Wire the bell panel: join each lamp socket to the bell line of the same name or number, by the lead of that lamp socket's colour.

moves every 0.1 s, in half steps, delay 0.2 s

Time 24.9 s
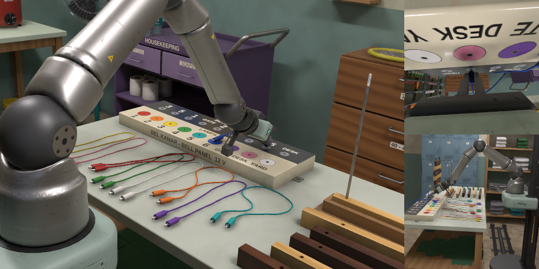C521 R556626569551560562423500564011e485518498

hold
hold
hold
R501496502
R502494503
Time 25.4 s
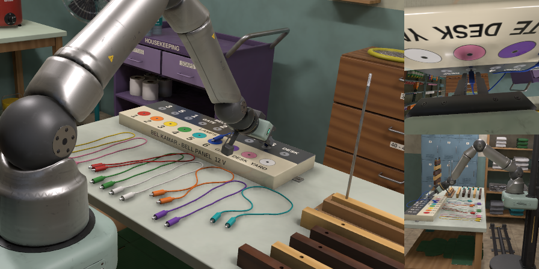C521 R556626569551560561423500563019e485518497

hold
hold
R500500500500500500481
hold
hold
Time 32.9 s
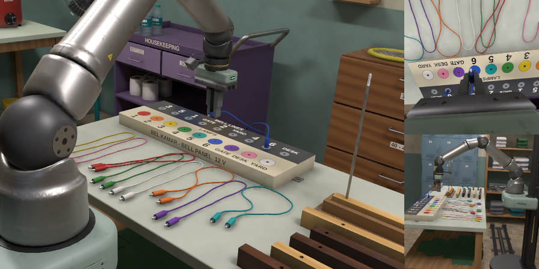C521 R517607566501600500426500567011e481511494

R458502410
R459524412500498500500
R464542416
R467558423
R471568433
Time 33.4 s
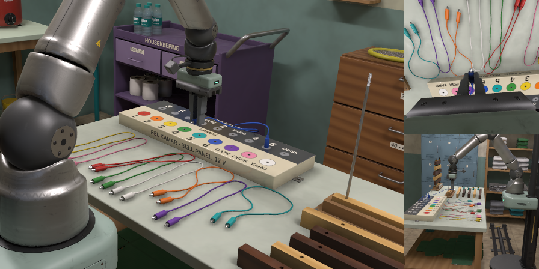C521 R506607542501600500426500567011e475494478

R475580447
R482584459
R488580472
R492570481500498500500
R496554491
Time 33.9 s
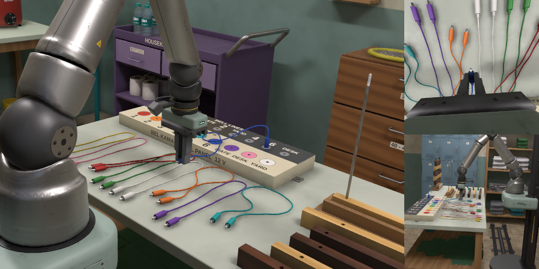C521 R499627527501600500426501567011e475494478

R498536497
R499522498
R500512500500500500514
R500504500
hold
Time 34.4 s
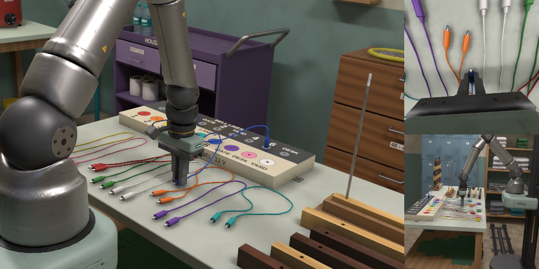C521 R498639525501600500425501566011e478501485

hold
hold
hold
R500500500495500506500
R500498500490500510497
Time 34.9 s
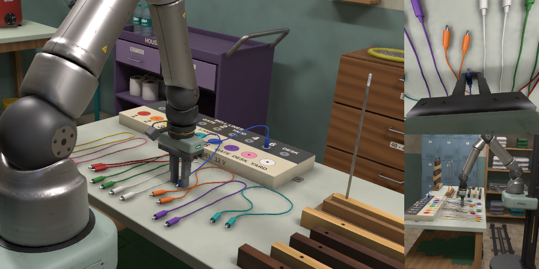C521 R498639525501600500425501566025e479501485

R503498501483500514500
R502496499479500519500
R503496501478500520500
R502494499478500520500
R502496499479500519500
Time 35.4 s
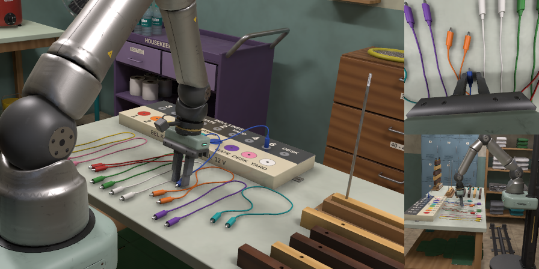C521 R498638524488598486425500566022e484505486

R502496499479500519497
R500498500481500515500
R503498501486500512500
hold
hold
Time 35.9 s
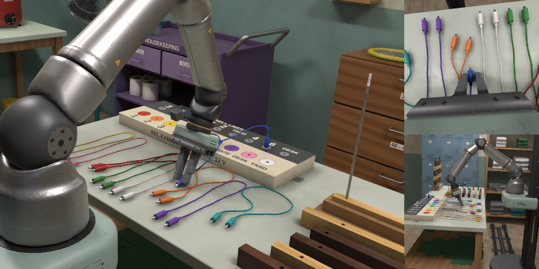C521 R499637524472591468425500566019e490514491

hold
hold
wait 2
R500500500500500500481
R502500499
hold
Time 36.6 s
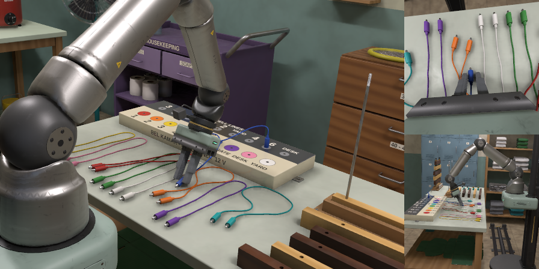C521 R499637524470590467425500566019e491515491

hold
hold
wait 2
R501486502502500499500
R501468504504498495500
R504446509512498489500
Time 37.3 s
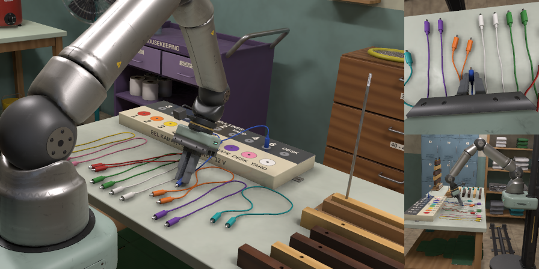C521 R499637524471590467425500566011e491515491

R506428515519496485500
R510420522525496480500
R513420533527496476500
R518426544527494476500
R521432551529494478500
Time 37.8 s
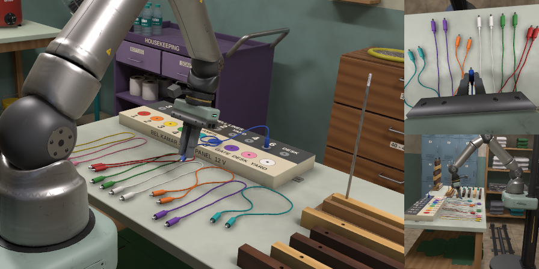C521 R501619529485597482423500564011e483501482

R525440558529494478500
R529448563529494478500
R530460572530494477500
R532470575531496478500
R533486577531496478500
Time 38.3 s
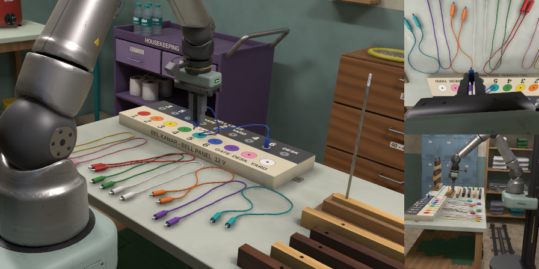C521 R508603544506599508419500559011e474491473

R533502579531494478500
R531520576531494478500
R529536567531494478500
R524554556531494478500
R518566544531496481500
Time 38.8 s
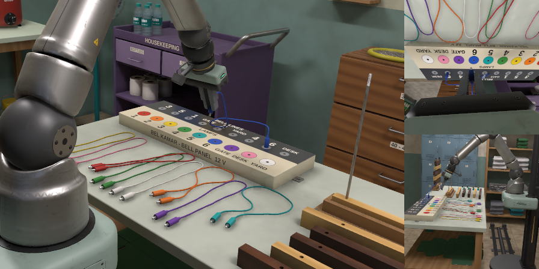C521 R517602565525590537417500555011e472493478

R511566526524496486500
R506560513516496489500
R503542505510498493500
R501526502
hold
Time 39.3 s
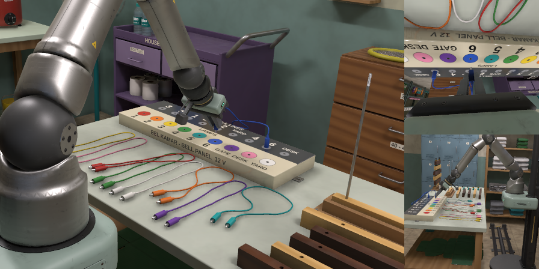C521 R520619574534575557414500552011e467504493

R500504500
hold
hold
hold
R499512498502500499500
R497520499
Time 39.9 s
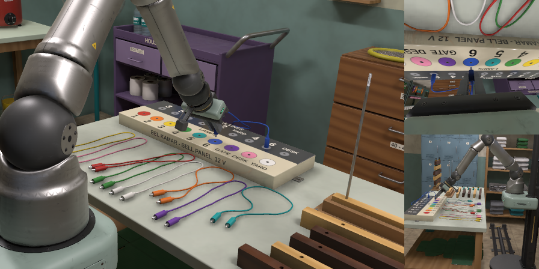C521 R521621574535574557415500552011e466506495

R497522499
R501518497
R501520497
R499520498
R499524498
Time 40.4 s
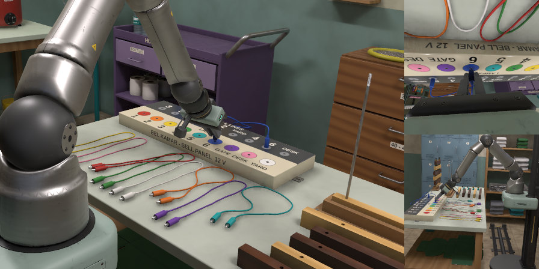C521 R520625574535573558415500552011e466509498

R499528498
R499524498
hold
R499510498
R500496500
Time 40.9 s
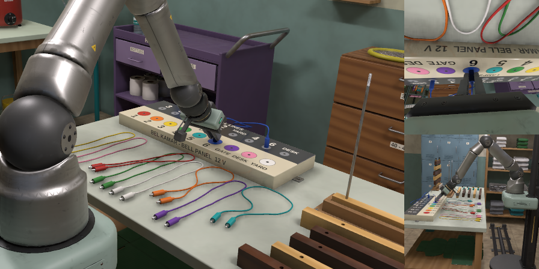C521 R520627574536572559415500552011e466510499

R499494498
hold
hold
R499498498
R500502500500500500513
hold
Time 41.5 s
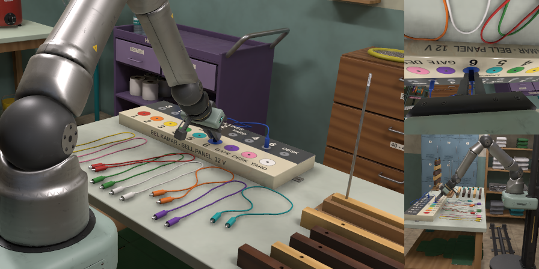C521 R520627574535574558415500552011e466510499

R500502500
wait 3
R495486493
R487470485498500501497
R476452475495502503500
R467442469488504508500
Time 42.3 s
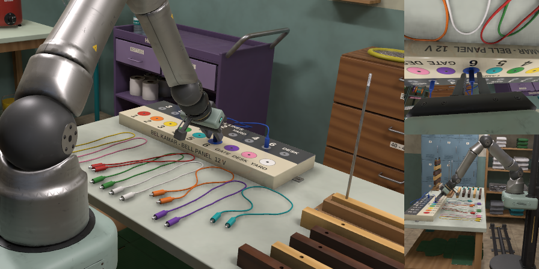C521 R520626573535574557415500552024e466509498

R460442467482506512500
R456450467474508515497
R451458471470510520500
R448462470469512522500
R444468468469512522500
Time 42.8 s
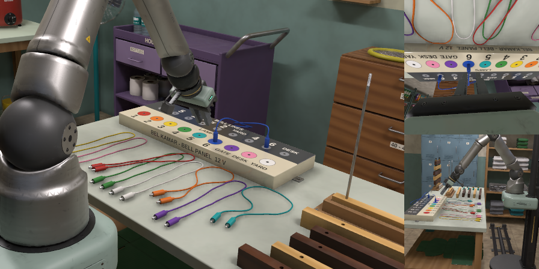C521 R511612565531584545417500556018e462496485

R438474470470510523496
R438480470471510525500
R436484471471510525500
R434490470471510525500
R434496470472510526500
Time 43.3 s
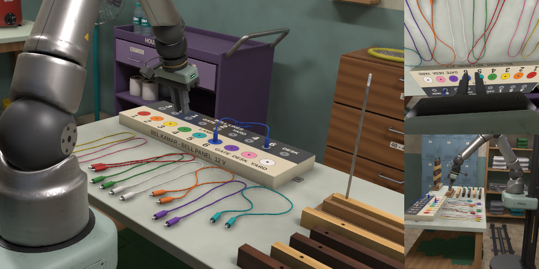C521 R495603557515597517423500564014e461491479

R435502472474512525500
R434506475474512525500
R434514475474510525500
R436520474475510527500
R437526475476510529500
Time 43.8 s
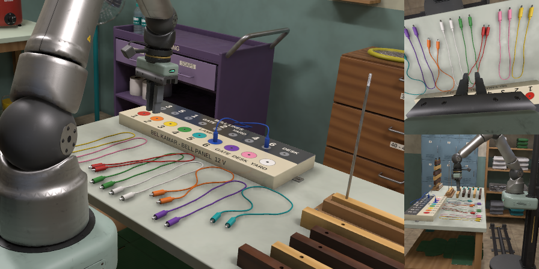C521 R476602549491599491430500571014e462493481

R441532478476510529500
R445542480476510529500
R450548481476510529500
R460556484477510530500
R468560488479510529500
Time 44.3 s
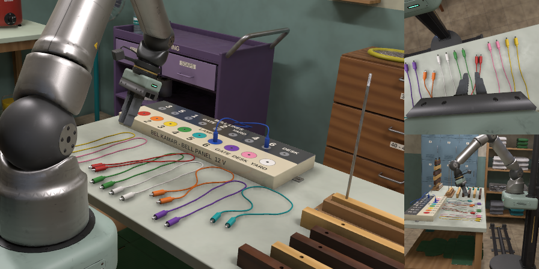C521 R460610542464589471437500578014e466501490

R475564493481510525500
R484560494486508522500
R492546496491504516500
R496528498496502508500
R497514499
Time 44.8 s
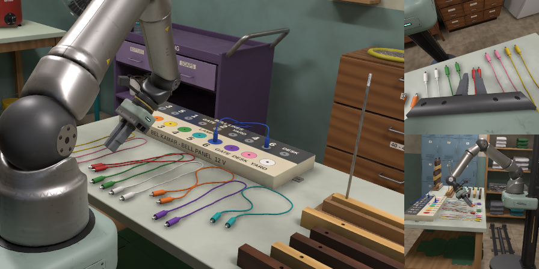C521 R451626539441570460444500583014e475518502

hold
hold
R503510501
R503520501
R501530502
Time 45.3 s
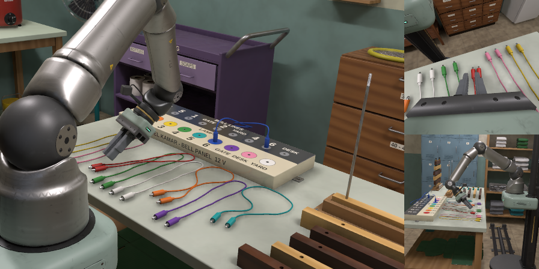C521 R451630539438567459445500583014e477522504

R500530500
R500524500
R500514500500500500512
R499506503
R499500503500500500511
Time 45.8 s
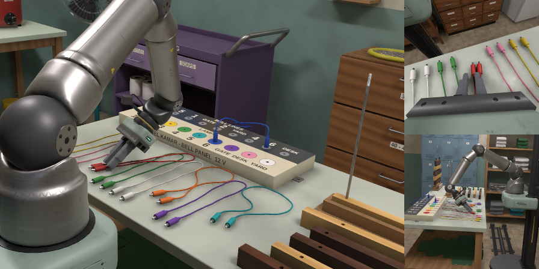C521 R451637539438567459445500583014e478527507

R498500504
R497500502500500500506
R498500501
R498500501500500500476
hold
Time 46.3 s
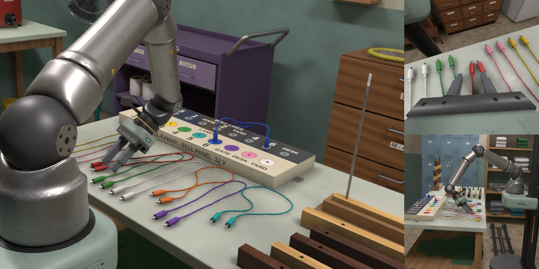C521 R451637540438567459445500583042e478528507

hold
hold
hold
hold
hold
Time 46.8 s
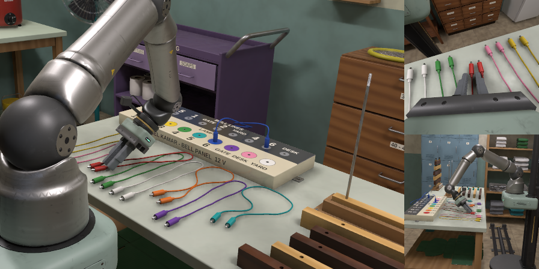C521 R450637540438567459445500583018e478528507

R499500498500502500497
R495500496
R491500494
R488500494500502500500
R487500492
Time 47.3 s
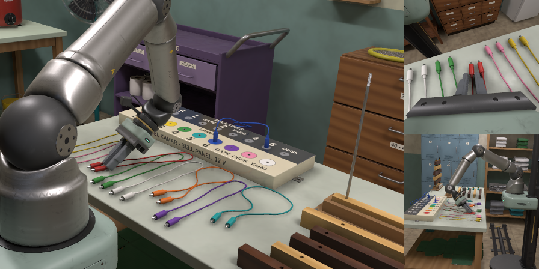C521 R450637540438567460445500584015e478528507

R487500492
R489502495
R493502497
hold
R499500498
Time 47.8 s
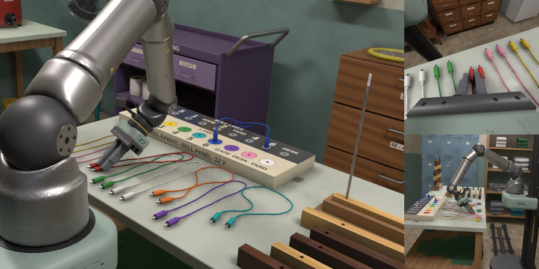C521 R447637538437567460446500584015e477526507

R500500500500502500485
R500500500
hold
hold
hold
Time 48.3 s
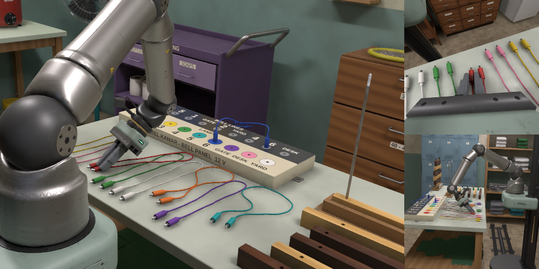C521 R446638538437567461447500585011e477526506

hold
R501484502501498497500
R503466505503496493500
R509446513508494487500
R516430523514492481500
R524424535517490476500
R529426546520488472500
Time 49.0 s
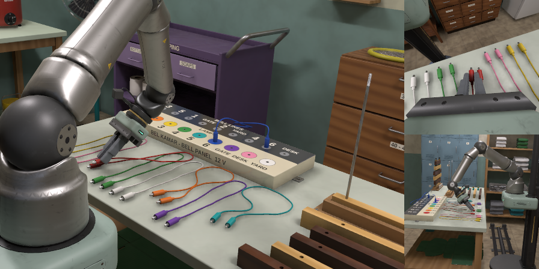C521 R447631539442571461445500583012e474520504

R536434555521486471500
R539442560522486472500
R543450565523488474500
R545456569525488473500
R544464571525486473500
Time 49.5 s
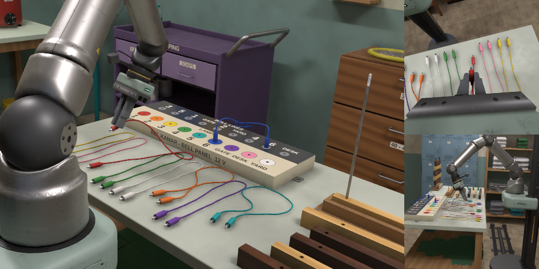C521 R456612552466590472435500576011e464506496

R548468574525486473500
R549474575526488475500
R549478575527488476500
R551484577527486476500
R551490577527486476500
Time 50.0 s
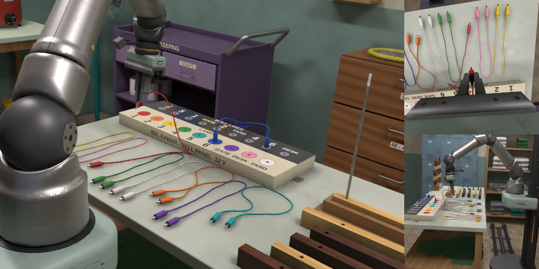C521 R469602572492599492427500568011e459505496

R551496577529488478500
R551500577530488480500
R551508577531486478500
R551518577531486478500
R547528575531488481500
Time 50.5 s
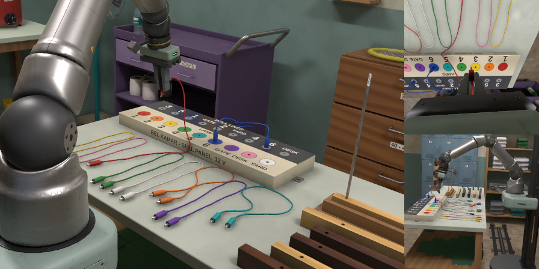C521 R483599593513597518419500558011e458509500

R546538570531488481500
R542550561532486483500
R532560551530486484500
R524564535525490487500
R513560523519494492500
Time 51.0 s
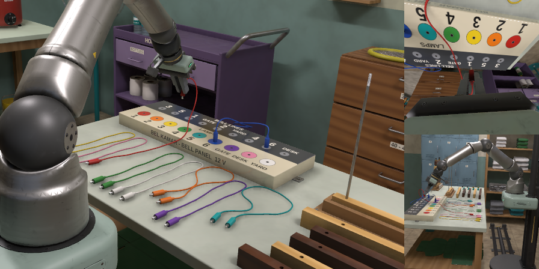C521 R496607613526584547412500548011e460518506

R508544509511498495500
R504526502
R500512500
hold
hold
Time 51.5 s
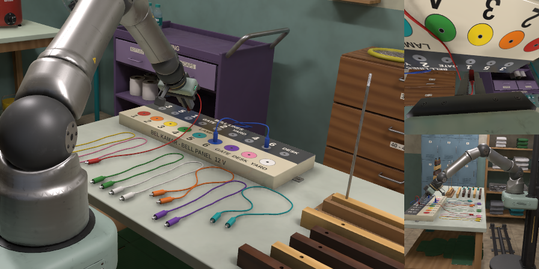C521 R500620619529574560410500543011e458527511

hold
hold
R499510498
R501520497
R501524497
R499522496
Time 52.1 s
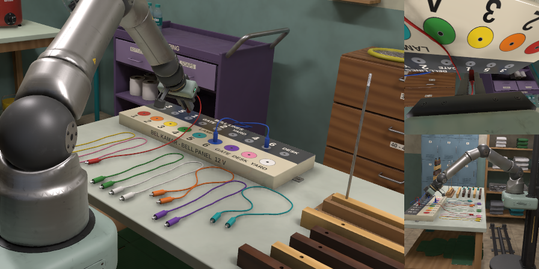C521 R500622618529574560410500543011e458527512

R499520498
R499524498
R498530497
R498532497
R499534498
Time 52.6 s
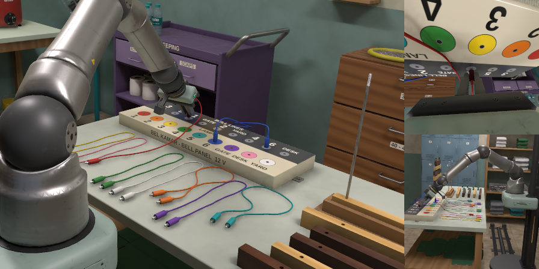C521 R500625618530573562410500543011e457530513

hold
R499512498
R499498498
R499494498
hold
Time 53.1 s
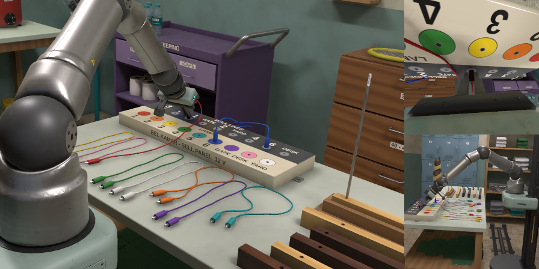C521 R500627618530573561410500543011e457530513

hold
R499498498
R500502500500498500513
hold
R500504500500500500500
hold
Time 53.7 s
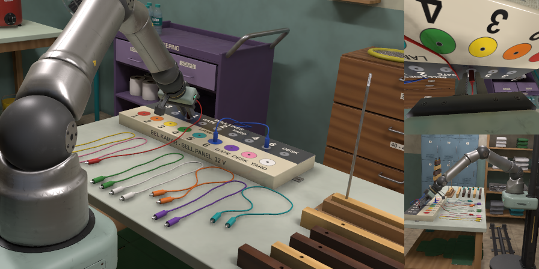C521 R500627618529574561410500543024e458530513

hold
hold
R496486491
R489470481
R478450469495502503500
R472442459487506506500
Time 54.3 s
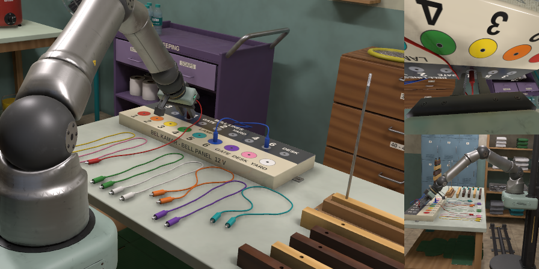C521 R500626617529574560410500543024e458529513

R466440451479508512500
R461448447471510515500
R459456443468512517500
R451462444468512517500
R452470441469512519500
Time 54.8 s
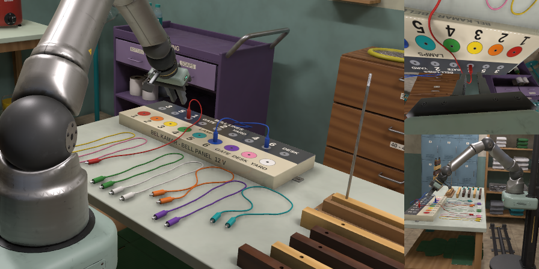C521 R492611606526584548412500548024e456514504

R449476440469512522500
R451480439469512522500
R448486439469512522500
R447492437469512522500
R445496438468512524500
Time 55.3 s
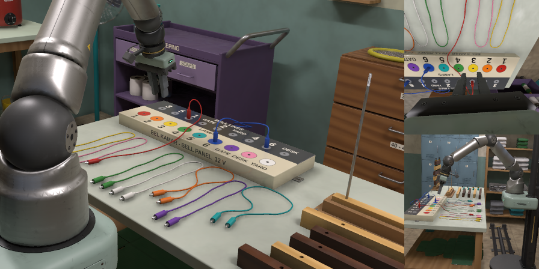C521 R478603590513597519418499557024e455507498

R445500438468514524500
R445506438471512525500
R444512439472512526500
R446518440472512526500
R448524441474512525500
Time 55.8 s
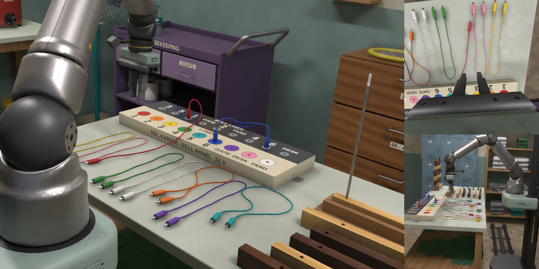C521 R463602572492599491425500566024e456505497

R449530443474512525500
R451540446475512527500
R454548451476512529500
R461556457476512529500
R468562464476512529500
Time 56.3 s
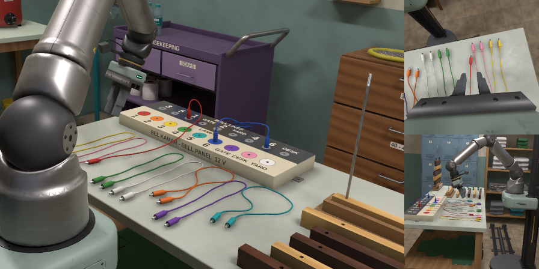C521 R449609557466589470433500575024e460508499

R476566473479512526500
R483564483483510521500
R492550491490506514500
R498530497496502508500
R499512498
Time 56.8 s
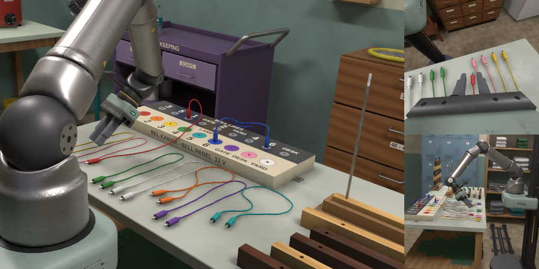C521 R440626548442570458442500582024e469522507

R500506500
hold
hold
R500508500
R498520501
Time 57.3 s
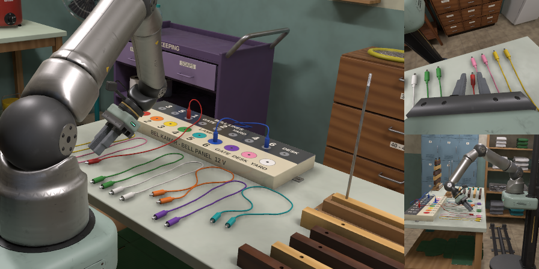C521 R440630547439567458443500582024e471527509

R499526503
R499526503
R501518502
R500510500
R500504500
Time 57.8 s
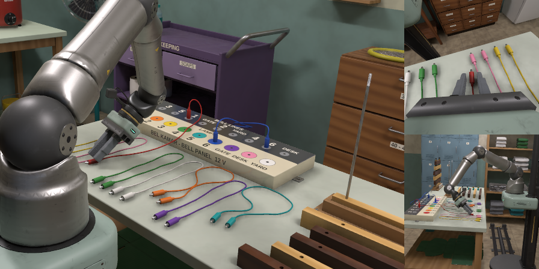C521 R440636548439567458443500582024e471530511

hold
R500500500500502500476
hold
hold
hold
